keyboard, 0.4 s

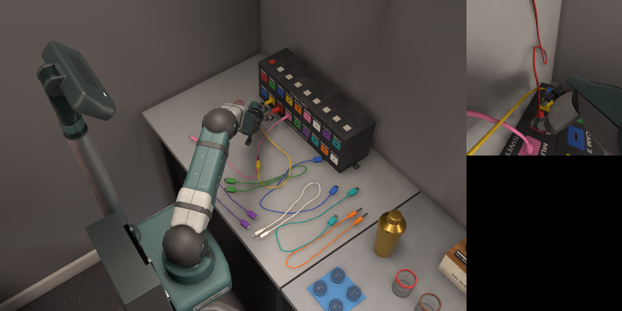R 56 1445 1348, 70 59 40, -49 0 87, 18, tips 16 24 125, 15 70 125, 6 43 74. Base. Camera 1497, -5 78 62, 100 6 0

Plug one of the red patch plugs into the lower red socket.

> x10 thumb -1 8 0 index 1 -7 0
